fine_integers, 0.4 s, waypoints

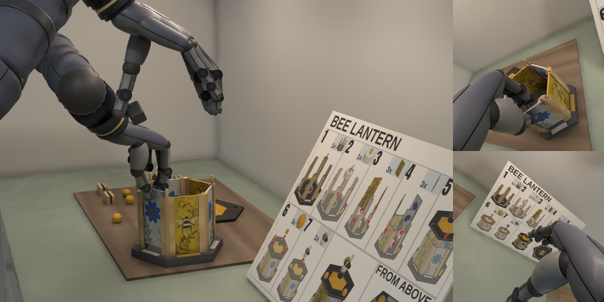R 554 -280 314, 0 0 -100, 100 0 0, 96, tips 15 -12 123, 21 106 124, 4 106 125, -13 107 122, -28 104 102. L 576 -18 127, 9 7 -99, -84 -52 -11, 0, tips 14 -38 124, 23 -53 125, 6 -52 125, -10 -43 56, -22 -42 51. Camera 386 -1223 470, 25 94 -22, 97 -26 -1
55440,-27956,31412,-22207,-22213,10,9600,1494,-1203,12307,2111,10564,12424,395,10632,12533,-1254,10667,12163,-2815,10435,10223,57607,-1838,12677,-26564,14756,-635,0,1432,-3844,12396,2307,-5295,12520,623,-5178,12512,-980,-4307,5579,-2188,-4165,5054

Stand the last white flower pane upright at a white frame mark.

55428,-27937,31418,-22215,-22208,8,9600,1492,-1200,12307,2112,10562,12425,393,10631,12533,-1256,10666,12164,-2816,10434,10224,57668,-1876,11593,-26561,14763,-655,0,1434,-3785,12395,2311,-5349,12520,626,-5278,12561,-991,-4328,5570,-2116,-4087,5122
